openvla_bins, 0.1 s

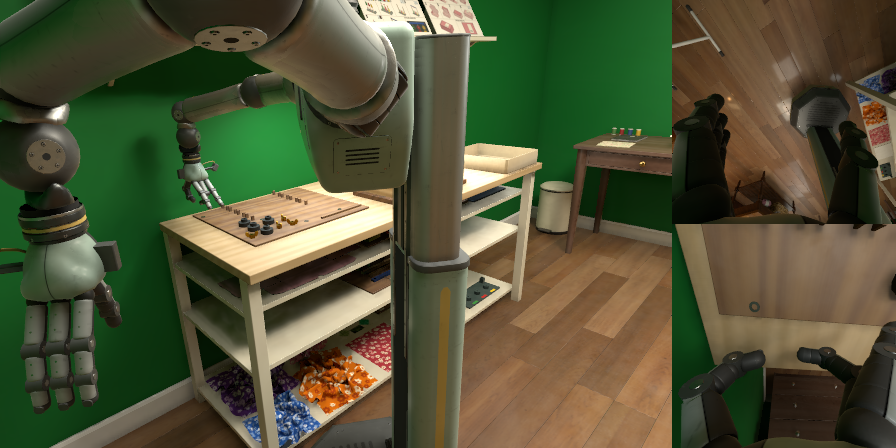R -484 -71 1520, 4 94 33, 78 18 -61, 32, tips 0 -29 128, 23 102 129, 0 21 131, -23 102 129. L -288 149 510, 5 94 34, -15 -33 93, 126, tips 0 76 145, 23 -74 147, 0 -74 147, -23 -74 147. Base. Camera 503, -5 -94 -34

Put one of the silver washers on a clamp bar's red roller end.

128 127 132 127 124 127 58 128 128 128 128 128 128 128 128 128 128 128 128 128 128 128 128 128 128 255 128 128 128 128 128 128 128 128 128 128 128 128 128 128 128
